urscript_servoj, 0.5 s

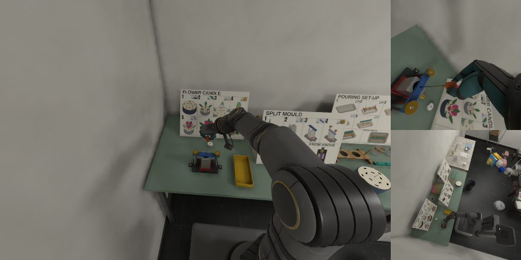R joints -38 4 -30 113 51 41 -106, 477 151 233, 34 -5 -94, 25 97 4, 5, tips 13 26 104, 13 48 106, 5 38 52. Torso joints 589. Base. Camera 21 166 715, 72 6 -69, 9 -100 0
servoj([-0.6588, 0.0707, -0.5167, 1.9748, 0.8838, 0.7070, -1.8529])
rq_move(240)
set_thumb([0.013, 0.026, 0.104])
set_index([0.013, 0.048, 0.106])
set_middle([0.005, 0.038, 0.052])
set_torso([0.589])
set_base([0.000, 0.000, 0.0000])

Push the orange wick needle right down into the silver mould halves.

servoj([-0.6486, 0.0924, -0.5115, 1.9963, 0.9356, 0.6884, -1.9113])
rq_move(255)
set_thumb([0.014, 0.039, 0.100])
set_index([0.015, 0.035, 0.100])
set_base([0.000, 0.000, -0.0001])
